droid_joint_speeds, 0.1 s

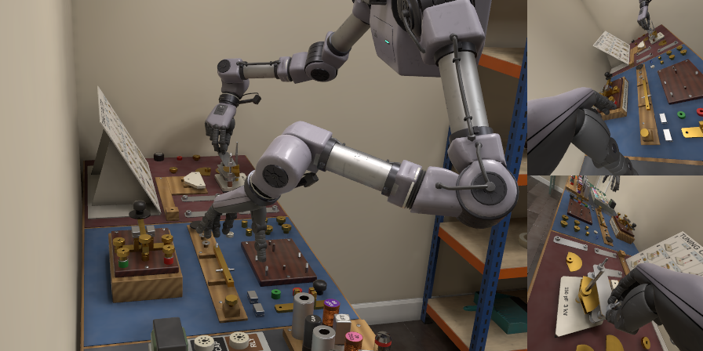R joints 17 44 56 80 -83 -94, 418 -544 101, 0 0 -100, 42 91 0, 6, tips 15 36 123, 21 58 125, 5 54 124, -12 43 55, -28 40 51. L joints -17 37 127 56 -68 -30, 368 289 189, 3 -4 -100, -64 77 -5, 96, tips 15 12 123, 26 -105 124, 5 -106 125, -16 -106 122, -40 -102 103. Torso joints 564. Base. Camera 390 1381 721, -5 -94 -34, -100 3 5

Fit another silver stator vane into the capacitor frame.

[0.26, -0.16, -0.58, -0.18, 0.05, -0.38, 1.00, 0.000, 0.000, 0.000, 0.000, 0.000, 0.000, 0.000, 0.000, 0.000, 0.000, 0.000, 0.000, 0.000, 0.000, 0.000, 0.00, 0.00, 0.00, 0.00, 0.00, 0.00, 0.00, 0.000, 0.000, 0.000, 0.000, 0.000, 0.000, 0.000, 0.000, 0.000, 0.000, 0.000, 0.000, 0.000, 0.000, 0.000, 0.000, 0.000, 0.000, 0.00]
